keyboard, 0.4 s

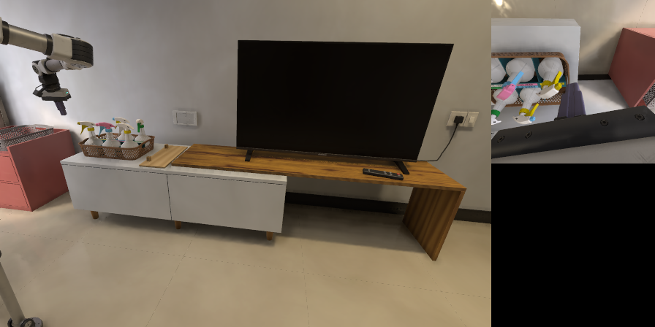R -930 249 1240, -2 97 26, -100 0 -9, 0. Base. Camera 905, 1 38 93, 100 -3 0

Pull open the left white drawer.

B -24 37 0.0
